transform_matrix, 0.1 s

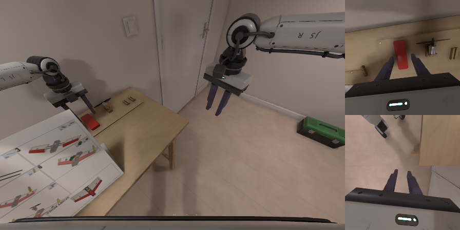R 471 -165 174, 0 0 -100, 75 66 0, 34. L 537 444 60, 0 0 -100, 79 -61 0, 62. Base. Head 0 49. Camera 148 0 506, 66 0 -75, 0 -100 0
right matrix: -0.661 0.750 -0.001 0.471 0.750 0.661 -0.002 -0.165 -0.001 -0.002 -1.000 0.174; gripper: 0.034
left matrix: 0.615 0.789 0.002 0.537 0.789 -0.615 0.004 0.444 0.004 -0.001 -1.000 0.060; gripper: 0.062
base: 0.000 0.000 0.000
head: 0.001 0.849

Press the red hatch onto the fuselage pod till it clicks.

right matrix: -0.661 0.750 -0.001 0.471 0.750 0.661 -0.003 -0.165 -0.002 -0.003 -1.000 0.175
left matrix: 0.614 0.789 0.002 0.535 0.789 -0.614 0.003 0.447 0.004 0.000 -1.000 0.042
head: -0.001 0.848
